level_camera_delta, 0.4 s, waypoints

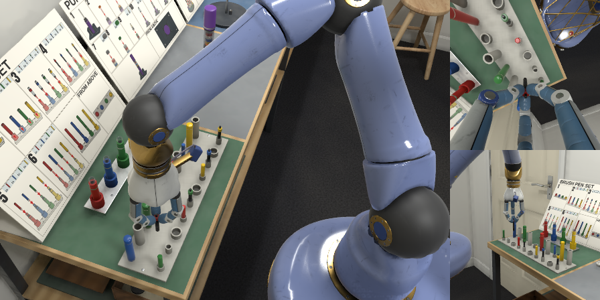R -78 683 427, -1 100 0, 21 0 -98, 5, tips 0 -9 146, 10 6 147, -10 6 147. Base. Camera 801, 6 75 66, 100 -7 0

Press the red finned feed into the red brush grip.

R424458549500500500495t500508496i489494493m511494493
